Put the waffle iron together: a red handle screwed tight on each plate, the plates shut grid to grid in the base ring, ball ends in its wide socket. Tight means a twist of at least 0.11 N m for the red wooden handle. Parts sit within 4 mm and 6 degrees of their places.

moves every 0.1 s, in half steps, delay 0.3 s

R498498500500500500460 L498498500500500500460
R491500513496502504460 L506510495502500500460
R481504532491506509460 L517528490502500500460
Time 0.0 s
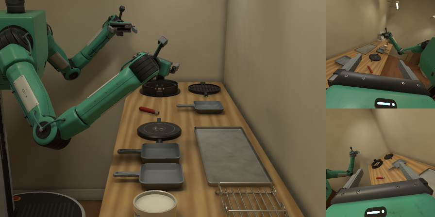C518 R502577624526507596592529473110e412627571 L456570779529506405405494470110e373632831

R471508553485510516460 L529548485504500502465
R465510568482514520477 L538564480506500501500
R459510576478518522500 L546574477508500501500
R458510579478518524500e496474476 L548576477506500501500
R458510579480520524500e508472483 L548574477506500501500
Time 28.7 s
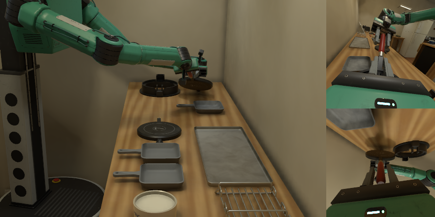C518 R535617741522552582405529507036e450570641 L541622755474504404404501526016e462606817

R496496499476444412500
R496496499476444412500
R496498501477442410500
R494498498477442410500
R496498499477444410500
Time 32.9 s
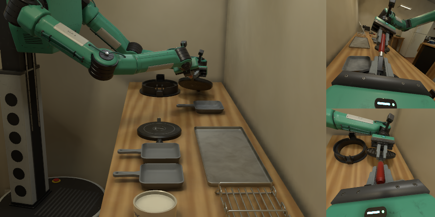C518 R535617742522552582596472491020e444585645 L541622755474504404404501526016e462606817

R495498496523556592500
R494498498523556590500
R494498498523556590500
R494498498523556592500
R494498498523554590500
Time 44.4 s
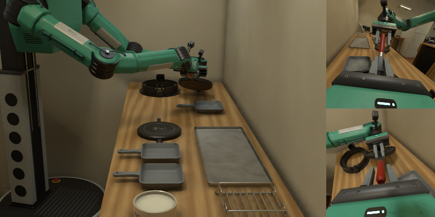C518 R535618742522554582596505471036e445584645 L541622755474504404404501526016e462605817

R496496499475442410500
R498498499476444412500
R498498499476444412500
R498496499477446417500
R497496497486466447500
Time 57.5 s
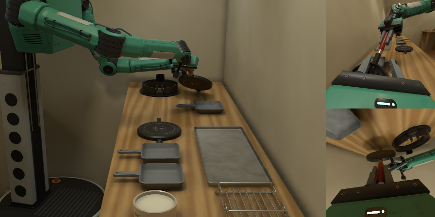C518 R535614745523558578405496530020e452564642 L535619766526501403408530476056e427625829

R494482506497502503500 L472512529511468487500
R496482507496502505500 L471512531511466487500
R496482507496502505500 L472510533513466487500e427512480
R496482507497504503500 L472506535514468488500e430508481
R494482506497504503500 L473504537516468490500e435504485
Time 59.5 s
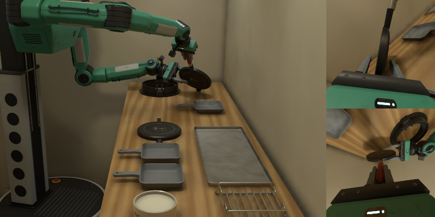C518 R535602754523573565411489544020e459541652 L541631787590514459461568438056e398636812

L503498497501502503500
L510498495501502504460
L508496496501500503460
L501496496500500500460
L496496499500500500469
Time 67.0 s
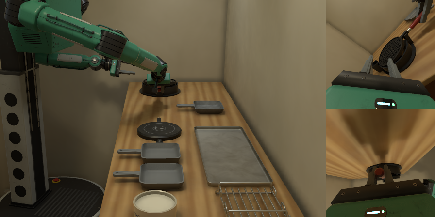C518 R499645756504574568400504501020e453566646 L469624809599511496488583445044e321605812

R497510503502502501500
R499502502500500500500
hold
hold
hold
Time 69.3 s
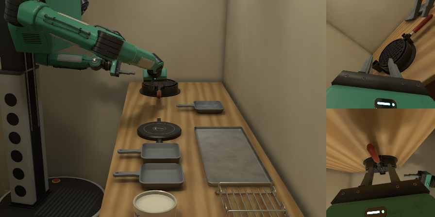C518 R495637757504568574400504502042e451566640 L469624809599511496488583445047e321606811

B500498500
B500492502
B501483504
R497496495 B502474506
B502465507
B503457508
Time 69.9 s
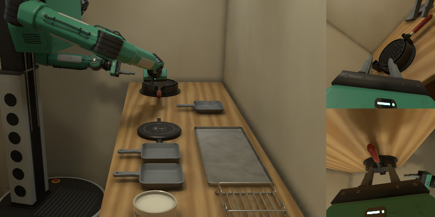C518 R495637757504568573400504501042e451566640 L468625808599511496488583445047e321606810

B503449510
B504444512
B504439513
B505434514
B505430514
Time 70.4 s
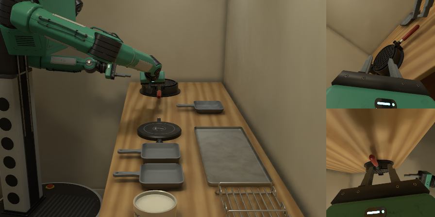C518 R492636743502568574400504499042e450566623 L464624794599511499490583445047e315606790

B505429515
B505427515
B504428515
B504429514
B505432514
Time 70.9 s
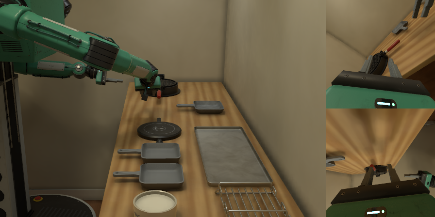C518 R485637713498568574400504494042e450566593 L454624763599511504493583445047e307606753

B505436513
B504441512
B503448511
B503454510
B502461508
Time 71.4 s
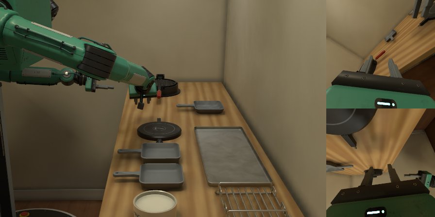C518 R480636684495567574401505488042e452566562 L447624731599511509496583444047e300606715

B502470506
B501479505
B501488503
hold
hold
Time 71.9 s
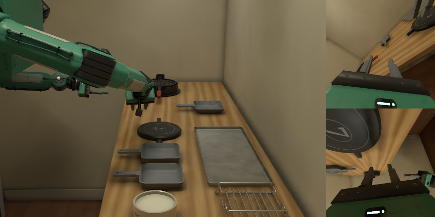C518 R478636665492567573401505485042e453566543 L443624711599511513498583444047e297606690

hold
hold
hold
E499500
E486498
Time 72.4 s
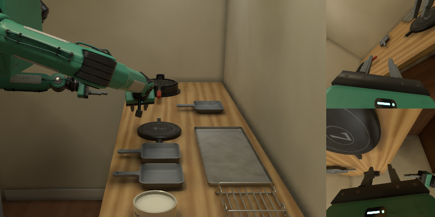C518 R478637663492568573401504485042e454566540 L443624709598511513498583444047e297606687

E459494
E424490
E394485
E377483
E378483
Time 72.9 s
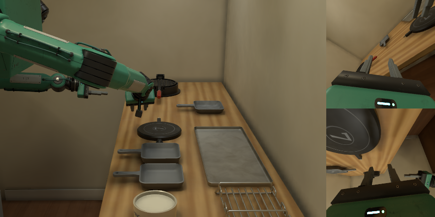C518 R478637663492568573401504485042e454566540 L443624709598511513498583444047e297606687

E398486
E432491
hold
hold
hold
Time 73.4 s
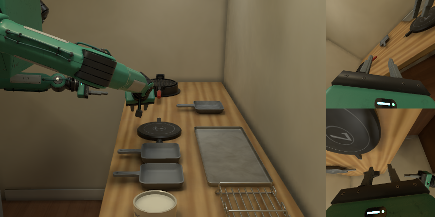C518 R478637663492568573401504485042e454566540 L443624709598511513498583444047e297606687

hold
hold
hold
R501498479498500499504 L503500497492502502500
R505500457493500498500 L511502493481502505500
R511500435489500499500 L516502489471504508500
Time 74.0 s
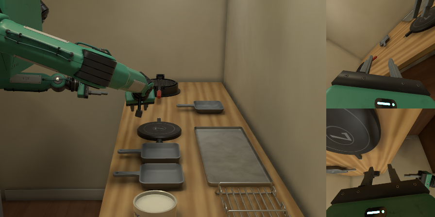C518 R478637663492568573401504485042e454566540 L443624709598511513498583444047e297606687

R512500424487500499500 L520502488467506509500
R515500417487500497500 L520502490465506509500
R515500419487500497500 L517504493463504510500
R513500420487500497500 L515504494463504510500
R515500419487500497500 L515502494464506512500
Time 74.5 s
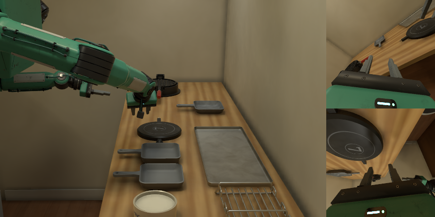C518 R481637649493573568401504484046e454562533 L447625707598519506491569428047e301610684

R517500417487498497500 L514502498464506512500
R515500417487498497500 L513502501466506511500
R515500417487500497500 L513502501464506512500
R517498419487500497500 L509502502464506514500
R517498419487500499500 L507502504466506513500
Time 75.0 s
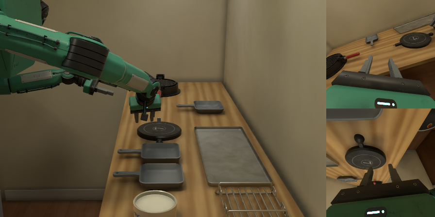C518 R485637628494581559402505483046e451555521 L451626706596529493481540410047e309616681

R519498418489500499500 L508502506466508513500
R519500416489500497500 L506500509467508515500
R517500417487498497500 L505500509467508515500
R519498416487498499500 L503500512467508515500
R521498416489500499500 L502500514467510517500
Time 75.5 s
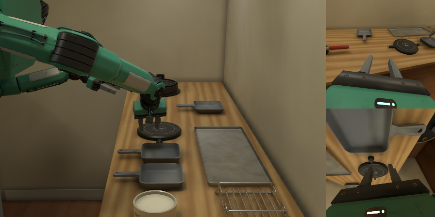C518 R490637606496587550402505483046e446550510 L454627707591535476472508404047e316621689

R521498416489500497500 L500498516467512517500
R521498416489500497500 L498498517467512517500
R522496415489500499500 L498498517470510519500
R521496411487500499500 L500498515470510521500
R521498409487500497500 L503498512473508524500
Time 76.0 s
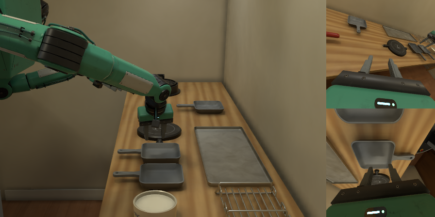C518 R496637584497591540402505482046e441546501 L455627710582538457464474410047e322623703

R521498409487500497500 L505500509474508526500
R518498408487500497500e487486483 L509502504474506528500
R518498406487500497500 L513502501477504529500
R517498408485498498500 L515502496479502531500
R517498408485498498500 L518502491482500532500
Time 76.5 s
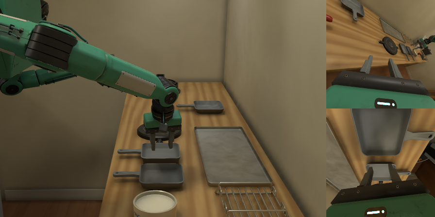C518 R502637560499595530402505481046e436544494 L456627714569541440466445424047e329622718

R515500409485500498500 L520504488482496534500
R513500411487500497500 L523504485485494535500e547500529
R512498414487500497500 L526504482487494535500
R512498414485500498500 L528502480489492534500
R510500416485500498500 L529504478491490534500
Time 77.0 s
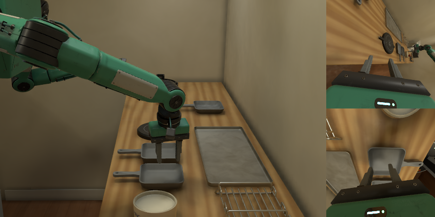C518 R506637536500598518402504480046e432541489 L461629712556547432486425436047e340621729

R509500421487500497500 L529504476491488536500
R508498421487500497500 L530504473493488535500
R508498423487500497500e498492499 L531504471493486535500
R507498426487500497500 L533506470494484533500e559506503
R506498430487500497500 L533506470494482533500
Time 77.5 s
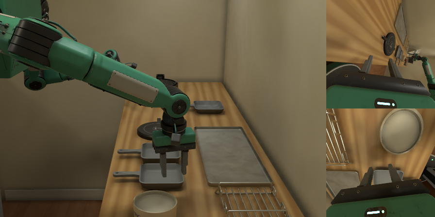C518 R510637514502600506402503479046e429540486 L469630706545557431516419444047e352621735

R504500431487500497500 L535506468497482534500
R506498430487500497500 L534504466497482534500
R504500431487500497500 L532506466496482532500
R505500434487500497500 L533506468496480532500
R505500434487500497500 L533506468498480532500
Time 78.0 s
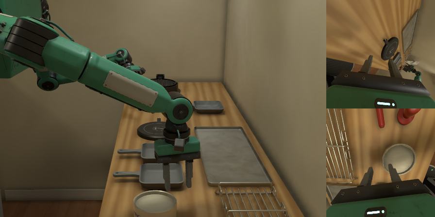C518 R512637495504600495402503479046e427540485 L479632697536566434548426452047e367622737

R504502437487500497500 L533508468498480532500
R504504437487500497500 L531508469498480532500
R504504437487500499500 L528508467496480532500e560506469
R505506441487500499500 L526510468496480532500e559506465
R503508443487500497500 L527512470498480532500
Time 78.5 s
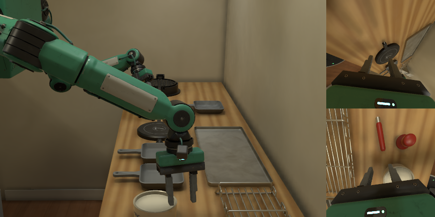C518 R514638478506598483402502478046e427541484 L488634689526573437575444465047e383622734

R504508445487500497500 L526514472498478532500
R504510445487500497500e517514518 L525516470498478532500
R503514449487498497500e522520519 L521520471498480532500
R504516453487498497500 L520522474500480531500
R502520460487500499500 L514522475500482529500
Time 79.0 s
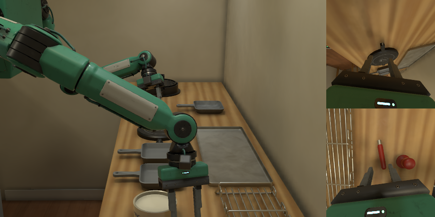C518 R515641462507596473402501478046e428544486 L495638680515578439593468483047e397623726

R502522470489500499500 L509522481499484525500
R501520481491500498500 L505522486499488519500
R497516490493500498500 L500520492500492515500
R497506497496500499500 L498510494
hold
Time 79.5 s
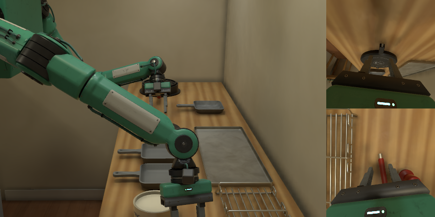C518 R517646452508593464403500477046e432550490 L500643674505580440600492497047e407623719

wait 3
L499498502
R497496503 L499498504
hold
R497496503
L499500502498500501500
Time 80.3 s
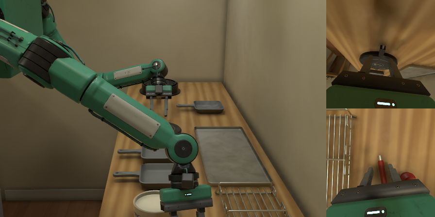C518 R517649450509592461403500477046e432552491 L500646673502580440600498501047e408623717

hold
R497500503 L499502502
R495518505 L498516501
R493536506 L498532501
R493538506 L499534502
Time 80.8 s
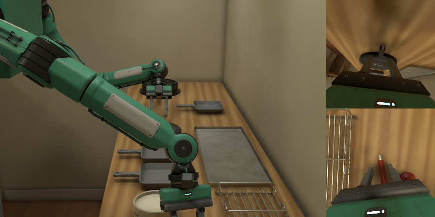C518 R516648450509592461403500477046e432552491 L500646673502580440600499501047e408623717

R497526503 L499526502e499506490
R499510502 L498514501
hold
hold
R496506501500500500460 L500498500500500500460
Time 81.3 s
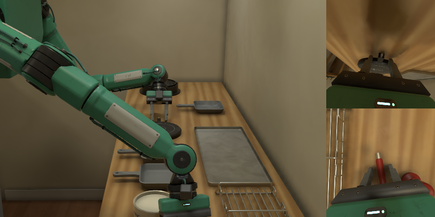C518 R516655451509592461403499477046e433557494 L501652673502580440600499501047e407624716

R496506501500500500460 L498498501500500500460
R496506501500500500462 L498498501500500500463
hold
hold
hold
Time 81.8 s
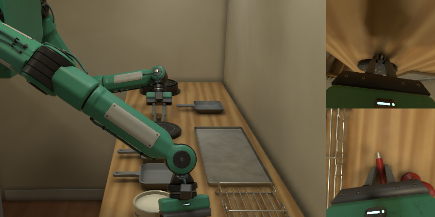C518 R516655451509591460403499477020e434557494 L500653673502580439600499501016e407624716

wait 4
L499498498
hold
hold
R497484505503502495500 L500488500506500500500
R498464509508506490500 L500478500513500501500
R500440516512510484500 L498462507520500499500
R500434529518512481500 L499454513527500499500
R500436537519514478500 L512452520529508498500
R501446543521514478500 L530454519524516498500e564454522
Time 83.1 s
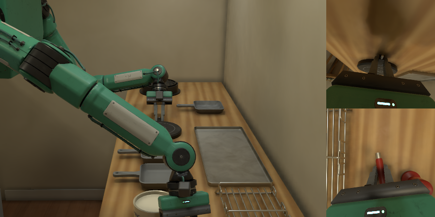C518 R516653452511592462402503479020e431553491 L501652673501582442600499501016e408624716

R502458545521514480500 L548458516520524499500e581440523
R501466543520514482500 L559462511518530497500e588436509
R501470541519512485500 L564460505515534496500e590430504
R499472542519512485500 L564462499515536494500e586430495
R499474542521512484500 L563464495515534494500
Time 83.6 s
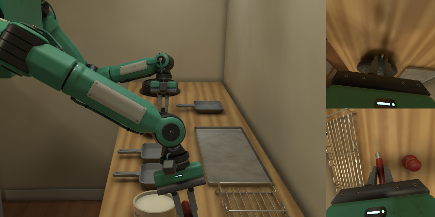C518 R517639461525594476403524494020e421542480 L506643676497593463600499490016e420615721

R499476544521512486500 L561468490515534494500
R502478545521512486500 L560470484514534492500
R500480546523514485500 L558472478512534491500
R501480548523514485500e488494493 L555472475513534488500
R499480548524512487500 L554472471513536488500
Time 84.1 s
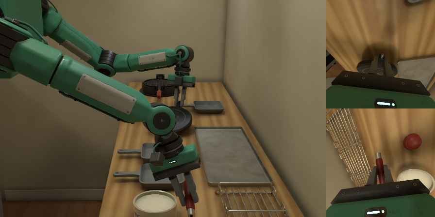C518 R518633471535593488407536508020e414539475 L521636676492597478593499462016e440599718

R501478549524512487500 L551474467513536488500
R499482550524512487500 L548474464511536489500
R499482548524512487500 L543474459511536487500
R499480548524512489500 L540474456509536487500
R499478548524510489500 L533474454507536488500
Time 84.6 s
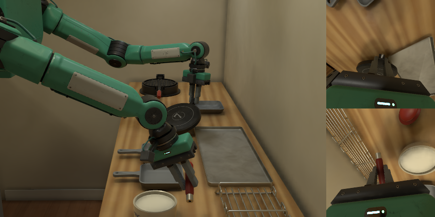C518 R519628484546589503415543529020e409537472 L538629668495600493573499432016e454585707

R499480548524510489500 L531476452505536486500
R500480546525510491500 L528476451505536486500
R498480546525510491500 L523476448505538488500
R498480544525510491500 L519476447503538489500
R498480544523508492500 L512478445503536489500
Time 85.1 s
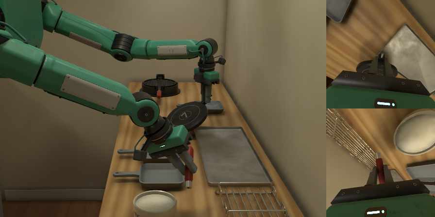C518 R519624496556581516423543547020e405539470 L548625656505600501547499412016e461577695

R498480546523508492500 L508476444503538489500e503490464
R498480546523508494500 L502478446501538489500
R498480546525508493500 L495480445499538490500
R498478544525506493500 L492480446499538490500
R498480544523506494500 L487482445499538490500
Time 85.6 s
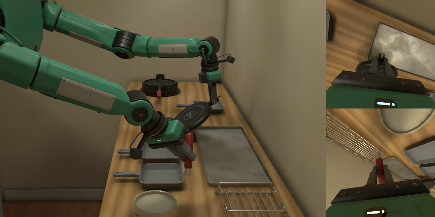C518 R520620507563572528431536562020e403540468 L554620641516599502514500401016e463573686

R498478544523506494500 L484484448497536488500
R498478546523506494500 L480484449497538488500
R496478545524506496500 L477484452497538490500
R496478547526506495500 L473484454495538491500
R496476547526504495500 L471486454496538493500
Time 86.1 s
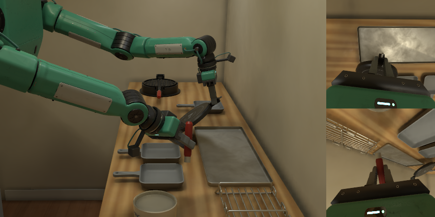C518 R520615518569561538437525574020e401543468 L552617626524597495480500402016e463574684

R496476547526502495500 L471488456496538495500
R496476547526502495500 L469492455498540494500e496510486
R497476549526504495500 L468492457499540496500
R497474549526502495500 L464494460499540498500
R495474551526502497500 L463494464498540499500
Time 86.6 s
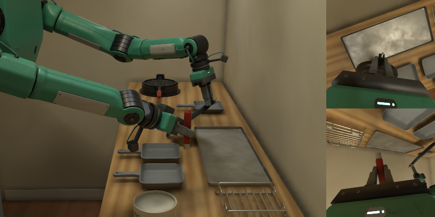C518 R520610529573549548441509580020e400548468 L546615613526595484448500415016e462576684

R495474549526500497500 L459494465499540498500
R495472551526500497500 L456494468499540498500
R495476549528500497500 L454494469499540498500
R495476551528498497500 L451494474500540500500
R495478551529498498500 L450494476500540500500
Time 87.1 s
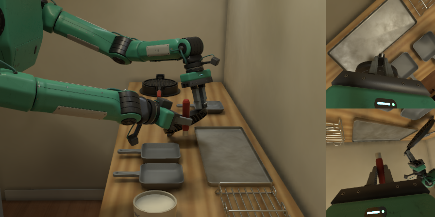C518 R520605541575534556443492582020e399558469 L537615602520595475421500438016e461578682

R496476553529498498500 L449492481498540499500
R496478553529496498500 L448492485498540499500
R494482555529494498500 L449494489498538499500
R493486558531494500500 L454494492500534500500e494510500
R494488562535494499500 L470494496500522500500
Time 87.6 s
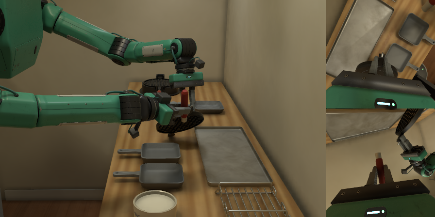C518 R519599554575518564442472576020e397574474 L525615595510595470405500470016e460579683

R493494566537492500500
R492502562534490501500
R493506552527492501500
R493510541521494501500
R494510531515496500500
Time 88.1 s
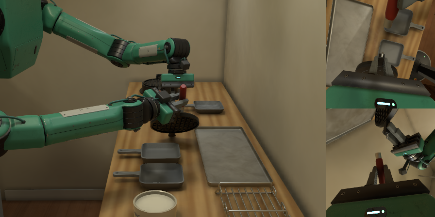C518 R518597569571498570438451561020e396596487 L516615592502595469400500493016e459581683

R496506518508496500500
hold
hold
R496498501
R497498503
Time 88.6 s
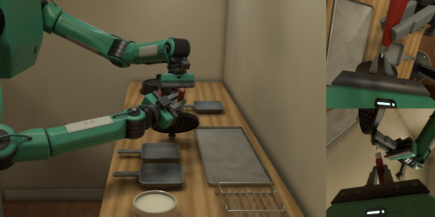C518 R517599578567486573435441548020e396608498 L516615592502595469400500493016e459581683

R497502505502500499500
R500506508
R498506509502500501500
R498502509
R496502509
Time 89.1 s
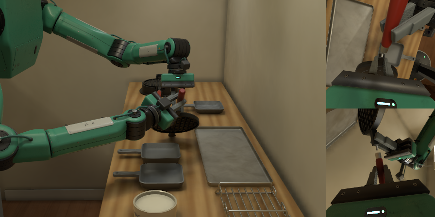C518 R517600578567485573435441547020e396609499 L516615592502595469400500493016e459581683

R496502509
R496504509
R496506509
R497506511
R497504511
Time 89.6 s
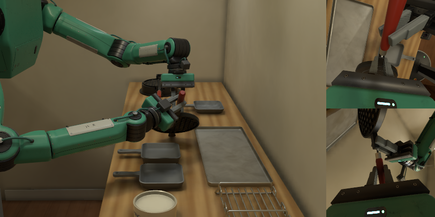C518 R517602580567485573435440547020e396610501 L516615592502595469400500493016e459581683

hold
hold
R497500505500500500530
hold
R497500505
hold
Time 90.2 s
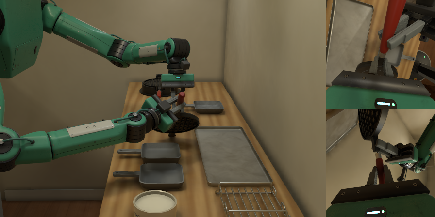C518 R517603581567485573435440547020e396611502 L516615592503595469400500493016e459581683

R497496503496496501500
R497496505489490507500
R499496504482484511500e542438455
R499496502477480515500
R498498501476478517500
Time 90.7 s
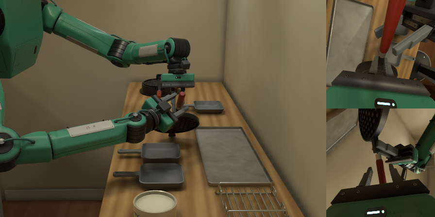C518 R517604582566486574435440547050e396611502 L516615592502595469400500493016e459581683

R498498499476478517500
R498498501474476518500
R496498501474476518500
R496496499474478518500
R494498500476478519500
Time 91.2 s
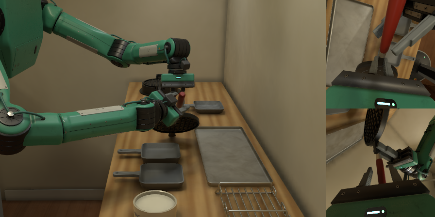C518 R517604582555506583435440547050e408590489 L516615592502595469400500493016e459581683

R496496499476478517500
R496496499474476518500
R496496499474476518500
R496496499474476518500
R495496497476478517500
